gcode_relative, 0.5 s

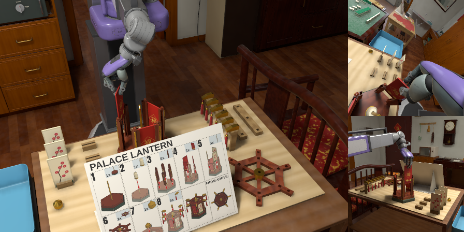R 676 -184 1083, 6 8 -99, -37 -93 -10, 0, tips 17 40 122, 22 55 121, 4 53 120, -8 31 78, -18 32 70. Base. Camera 1677 -376 1803, -72 28 -64, 37 93 -1

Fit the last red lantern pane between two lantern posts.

G91 G1 X0.0 Y-0.7 Z-75.7
